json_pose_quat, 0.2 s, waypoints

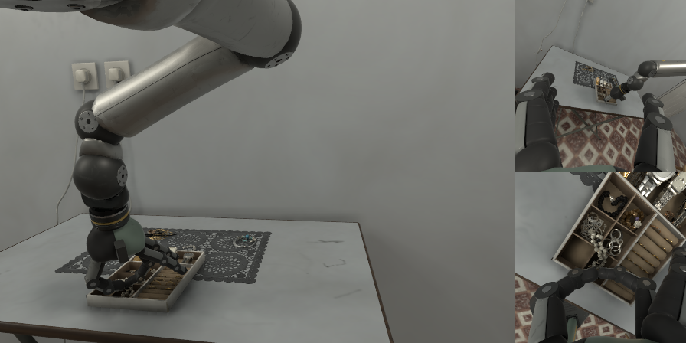R 506 -361 30, 24 -14 -96, -8 -99 13, 0, tips 0 -11 129, 23 100 131, 0 4 130, -23 100 131. L 487 0 327, 49 -84 -23, -74 -54 40, 126, tips 0 76 145, 23 -74 147, 0 -74 147, -23 -74 147. Camera -135 -221 359, 81 -55 -19, -57 -82 -3
{"right": {"position": [0.506, -0.361, 0.030], "rotation": [0.068, 0.990, -0.031, 0.124], "gripper": 0.000, "thumb": [0.000, -0.011, 0.129], "index": [0.023, 0.100, 0.131], "middle": [0.000, 0.004, 0.130], "ring": [-0.023, 0.100, 0.131]}, "left": {"position": [0.487, 0.000, 0.327], "rotation": [0.414, 0.748, -0.239, 0.460], "gripper": 0.126, "thumb": [0.000, 0.076, 0.145], "index": [0.023, -0.074, 0.147], "middle": [0.000, -0.074, 0.147], "ring": [-0.023, -0.074, 0.147]}}

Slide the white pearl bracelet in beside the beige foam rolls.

{"right": {"position": [0.506, -0.360, 0.028], "rotation": [0.068, 0.989, -0.031, 0.124], "thumb": [0.000, -0.005, 0.128], "index": [0.023, 0.102, 0.129], "middle": [0.000, 0.005, 0.131], "ring": [-0.023, 0.103, 0.129]}, "left": {"position": [0.487, 0.000, 0.326], "rotation": [0.414, 0.748, -0.240, 0.461]}}
